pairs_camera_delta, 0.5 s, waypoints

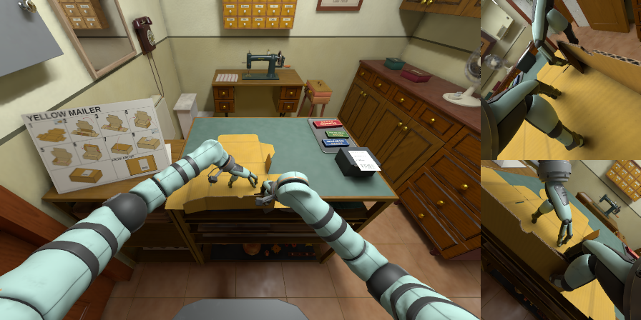R 85 143 610, -14 76 64, -8 -65 75, 15, tips 13 27 103, 18 54 104, 3 55 104. L 8 102 687, 3 71 70, -100 5 -1, 81, tips 13 8 102, 18 -88 105, 4 -90 105. Base. Head 0 40. Camera 566, 0 -72 -70

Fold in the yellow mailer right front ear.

R: position x=+0 y=+0 z=+1 rotation rx=+0.0 ry=+0.0 rz=+0.0 grip=+1 thumb thumb_x=+0 thumb_y=-1 thumb_z=+1 index index_x=+0 index_y=+1 index_z=+1 middle middle_x=+0 middle_y=-1 middle_z=+1 | L: position x=-2 y=+8 z=+7 rotation rx=-0.4 ry=-0.2 rz=+0.0 grip=-12 thumb thumb_x=+4 thumb_y=-1 thumb_z=+0 index index_x=+0 index_y=-1 index_z=-1 middle middle_x=+0 middle_y=+6 middle_z=+2 | base forward=+0 left=+0 turn_left=+0.0 | head pan=+0.1 tilt=-0.1
